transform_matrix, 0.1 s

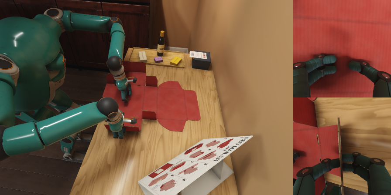R 531 -270 837, 8 27 -96, 2 -96 -27, 0, tips 0 -9 129, 12 6 130, -12 6 130. L 517 -31 785, 23 -4 -97, 1 -100 5, 24, tips 0 22 129, 12 -20 131, -12 -19 129. Base. Camera 660 -678 1499, -4 68 -73, 100 8 3
right matrix: 0.997 0.020 0.079 0.531 -0.003 -0.962 0.274 -0.270 0.081 -0.274 -0.958 0.837; gripper: 0.000; thumb: 0.000 -0.009 0.129; index: 0.012 0.006 0.130; middle: -0.012 0.006 0.130
left matrix: 0.973 0.009 0.231 0.517 0.020 -0.999 -0.044 -0.031 0.231 0.047 -0.972 0.785; gripper: 0.024; thumb: 0.000 0.022 0.129; index: 0.012 -0.020 0.131; middle: -0.012 -0.019 0.129
base: 0.000 0.000 0.000

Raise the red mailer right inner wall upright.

right matrix: 0.997 0.015 0.080 0.531 0.005 -0.992 0.129 -0.256 0.081 -0.128 -0.988 0.860; thumb: 0.000 0.002 0.120; index: 0.012 -0.004 0.124; middle: -0.012 -0.004 0.124
left matrix: 0.973 0.010 0.232 0.516 0.022 -0.998 -0.051 -0.032 0.231 0.054 -0.971 0.777; gripper: 0.026; thumb: 0.000 0.022 0.130; middle: -0.012 -0.022 0.134
